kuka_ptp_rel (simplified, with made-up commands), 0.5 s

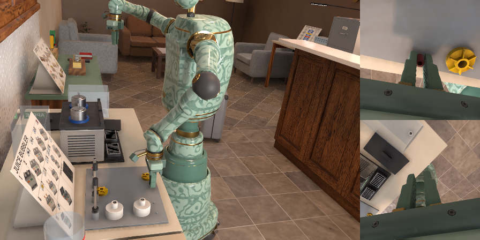R joints 122 80 -99 119 -123 129 -151, 360 -383 431, 0 0 -100, -57 -82 0, 14. L joints 67 74 -120 104 70 -46 60, 273 424 26, -1 0 -100, 0 -100 0, 12. Torso joints 375. Base. Camera 528 1486 762, -28 -88 -38, -96 26 10

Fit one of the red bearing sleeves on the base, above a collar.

L: PTP_REL {A1 9.13, A2 -0.55, A3 5.33, A4 8.74, A5 11.16, A6 -17.55, A7 7.23}
L: GRIP(0.0)
